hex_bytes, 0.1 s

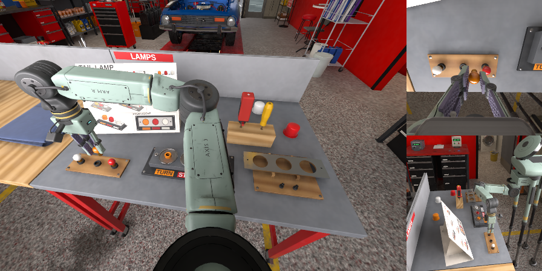R -370 409 348, 0 100 1, 99 0 -14, 22. Base. Head 8 45. Camera 511, 0 71 71, 100 0 0

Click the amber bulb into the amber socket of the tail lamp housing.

8459297E1800800800FFF800800800800800
